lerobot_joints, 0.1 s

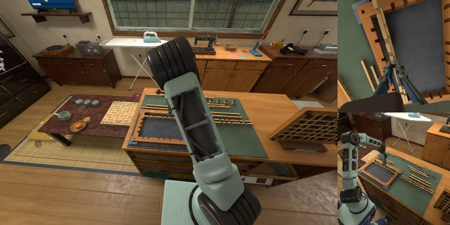R joints -39 43 -28 94 24 47 92, 545 178 96, 5 -1 -100, -100 0 -5, 9. Torso joints 340. Base. Head 5 48. Camera -1 142 695, 67 6 -74, 9 -100 0
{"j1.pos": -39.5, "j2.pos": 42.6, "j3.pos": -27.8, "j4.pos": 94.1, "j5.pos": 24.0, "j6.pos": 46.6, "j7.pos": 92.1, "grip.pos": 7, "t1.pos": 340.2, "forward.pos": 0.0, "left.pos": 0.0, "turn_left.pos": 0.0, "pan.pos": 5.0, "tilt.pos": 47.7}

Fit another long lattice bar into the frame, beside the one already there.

{"j1.pos": -43.7, "j2.pos": 42.8, "j3.pos": -27.2, "j4.pos": 94.4, "j5.pos": 24.2, "j6.pos": 48.0, "j7.pos": 96.6, "grip.pos": 0, "t1.pos": 340.2, "forward.pos": -0.1, "left.pos": -0.2, "turn_left.pos": 0.0, "pan.pos": 5.1, "tilt.pos": 47.7}
